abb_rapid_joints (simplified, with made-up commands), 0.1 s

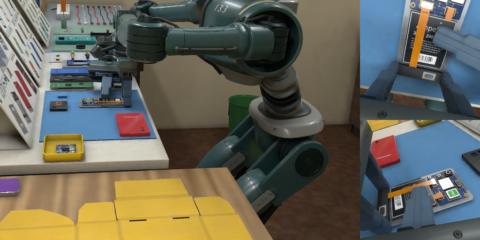R joints 75 51 -95 116 -67 19 -44, 417 -7 22, 15 89 -42, 99 -16 2, 0. L joints 93 19 -93 110 -87 87 -90, 359 11 18, -1 0 -100, -2 -100 0, 62. Torso joints 254. Base. Camera 507 1454 487, -19 -92 -34, -98 19 5
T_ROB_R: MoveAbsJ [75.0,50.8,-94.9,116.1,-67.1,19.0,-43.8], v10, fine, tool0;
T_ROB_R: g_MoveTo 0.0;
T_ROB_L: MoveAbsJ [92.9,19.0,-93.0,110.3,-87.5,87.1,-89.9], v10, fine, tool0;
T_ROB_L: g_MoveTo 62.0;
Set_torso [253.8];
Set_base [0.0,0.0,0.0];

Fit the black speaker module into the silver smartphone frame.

T_ROB_R: MoveAbsJ [75.5,50.1,-96.8,115.2,-68.4,19.8,-42.4], v150, fine, tool0;
T_ROB_L: MoveAbsJ [93.2,19.1,-92.6,110.2,-87.1,87.3,-90.2], v20, fine, tool0;
T_ROB_L: g_MoveTo 52.2;
Set_base [-0.1,-0.1,0.0];
